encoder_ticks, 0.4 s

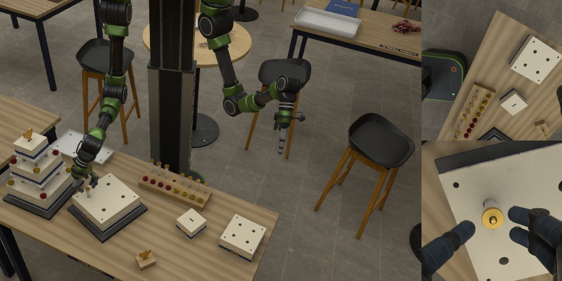R joints 1 12 79 -26 -66 -132, 574 -268 889, -7 4 -100, -72 69 8, 32, tips 0 -25 145, 12 24 146, -12 25 147. L joints 49 23 117 29 -108 151, 440 550 1194, 0 0 -100, 100 4 0, 126, tips 0 75 145, 12 -74 147, -12 -74 147. Torso joints 768. Base. Camera 1755 305 2293, -75 -2 -66, -10 99 7
2062,2179,2952,1753,1299,542,32,0,-25,145,12,24,146,-12,25,147,2602,2315,3374,2382,825,3765,126,0,75,145,12,-74,147,-12,-74,147,768,0,0,2048

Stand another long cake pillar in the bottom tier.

1955,2091,3109,1715,1205,610,33,0,-25,145,12,24,146,-12,25,147,2603,2315,3374,2382,825,3765,126,0,75,145,12,-74,147,-12,-74,147,768,0,0,2048
